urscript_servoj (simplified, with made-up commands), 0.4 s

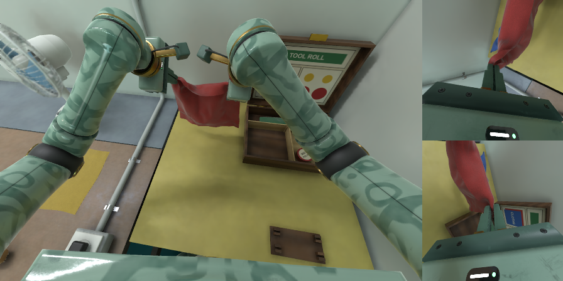R joints 62 8 -47 111 73 -143 24, 552 -40 1042, 67 5 -74, 74 -10 66, 8. L joints 57 23 -33 116 78 -127 -5, 567 135 1044, 64 -18 -75, -76 5 -65, 2. Torso joints 304. Base. Head 3 54. Camera 152 4 1329, 58 3 -81, 5 -100 0
right: servoj([1.0872, 0.1352, -0.8136, 1.9343, 1.2753, -2.4931, 0.4202])
right: rq_move(236)
left: servoj([0.9995, 0.4018, -0.5799, 2.0239, 1.3645, -2.2099, -0.0851])
left: rq_move(251)
set_torso([0.304])
set_base([0.000, 0.000, 0.0000])
set_head([0.0509, 0.9491])

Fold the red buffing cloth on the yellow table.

right: servoj([1.0882, 0.1440, -0.8073, 1.9347, 1.2757, -2.4846, 0.4087])
right: rq_move(239)
left: servoj([0.9987, 0.4063, -0.5737, 2.0185, 1.3614, -2.1995, -0.1000])
left: rq_move(254)
set_base([0.000, 0.000, -0.0001])
set_head([0.0533, 0.9487])
